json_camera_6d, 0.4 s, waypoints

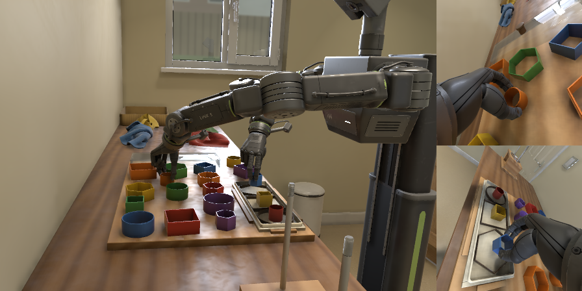R 107 82 1054, -6 97 23, -35 19 -92, 30, tips 12 18 104, 20 61 105, 5 60 105, -8 35 47, -18 35 43. L -153 86 1105, -3 97 22, 63 19 -75, 42, tips 13 -12 104, 20 -66 105, 6 -67 105, -9 -34 56, -18 -33 50. Base. Camera 388, 4 -97 -22
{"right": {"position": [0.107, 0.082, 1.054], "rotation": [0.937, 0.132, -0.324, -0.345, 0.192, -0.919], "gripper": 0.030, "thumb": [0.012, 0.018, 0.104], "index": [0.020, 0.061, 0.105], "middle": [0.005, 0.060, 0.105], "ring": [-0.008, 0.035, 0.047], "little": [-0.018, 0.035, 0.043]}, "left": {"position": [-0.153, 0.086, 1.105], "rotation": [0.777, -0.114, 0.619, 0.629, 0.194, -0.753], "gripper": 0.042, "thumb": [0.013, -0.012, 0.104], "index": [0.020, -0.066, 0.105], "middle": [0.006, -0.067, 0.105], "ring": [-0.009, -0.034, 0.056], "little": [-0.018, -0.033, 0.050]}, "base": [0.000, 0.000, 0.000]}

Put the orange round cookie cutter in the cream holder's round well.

{"right": {"position": [0.106, 0.103, 1.059], "rotation": [0.937, 0.132, -0.325, -0.345, 0.191, -0.919], "gripper": 0.016, "thumb": [0.012, 0.027, 0.102], "index": [0.020, 0.057, 0.104], "middle": [0.005, 0.055, 0.103], "ring": [-0.008, 0.036, 0.046], "little": [-0.018, 0.035, 0.043]}, "left": {"position": [-0.153, 0.089, 1.105], "rotation": [0.777, -0.110, 0.620, 0.629, 0.196, -0.752], "gripper": 0.024, "thumb": [0.013, -0.025, 0.103], "index": [0.020, -0.060, 0.105], "middle": [0.005, -0.062, 0.104], "ring": [-0.009, -0.034, 0.054], "little": [-0.018, -0.033, 0.048]}, "base": [0.000, 0.000, 0.000]}
